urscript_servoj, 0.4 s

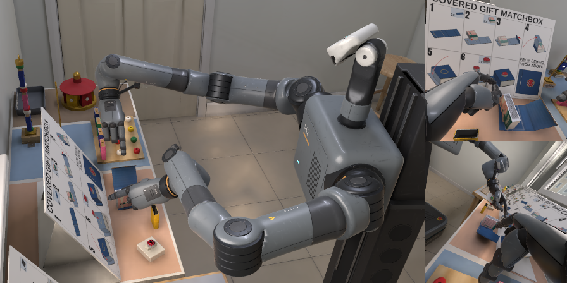R joints 56 49 -25 56 107 -102 -76, 622 -294 849, -8 20 -98, -6 98 20, 71, tips 17 -13 122, 29 105 124, 6 44 75, -13 40 67. L joints 80 42 -80 104 -145 60 -40, 573 -92 824, 26 -65 -71, -89 -44 8, 0, tips 35 -73 100, 29 -109 121, 6 -40 65, -13 -38 60. Torso joints 515. Base. Camera 531 977 1781, -12 -80 -58, -99 9 8
servoj([0.9726, 0.8622, -0.4280, 0.9770, 1.8747, -1.7755, -1.3342]) # right
rq_move(66) # right
set_thumb([0.017, -0.013, 0.122]) # right
set_index([0.029, 0.105, 0.124]) # right
set_middle([0.006, 0.044, 0.075]) # right
set_ring([-0.013, 0.040, 0.067]) # right
servoj([1.3959, 0.7331, -1.3940, 1.8152, -2.5322, 1.0507, -0.7030]) # left
rq_move(255) # left
set_thumb([0.035, -0.073, 0.100]) # left
set_index([0.029, -0.109, 0.121]) # left
set_middle([0.006, -0.040, 0.065]) # left
set_ring([-0.013, -0.038, 0.060]) # left
set_torso([0.515])
set_base([0.000, 0.000, 0.0000])

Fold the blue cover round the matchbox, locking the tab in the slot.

servoj([0.9729, 0.8619, -0.4281, 0.9761, 1.8746, -1.7758, -1.3345]) # right
set_thumb([0.017, -0.012, 0.122]) # right
set_middle([0.006, 0.044, 0.076]) # right
set_ring([-0.013, 0.041, 0.066]) # right
servoj([1.3962, 0.7325, -1.3940, 1.8141, -2.5309, 1.0508, -0.7037]) # left
rq_move(80) # left
set_thumb([0.017, 0.011, 0.123]) # left
set_index([0.028, -0.105, 0.124]) # left
set_middle([0.006, -0.043, 0.074]) # left
set_ring([-0.013, -0.040, 0.066]) # left
set_base([0.000, 0.000, 0.0001])
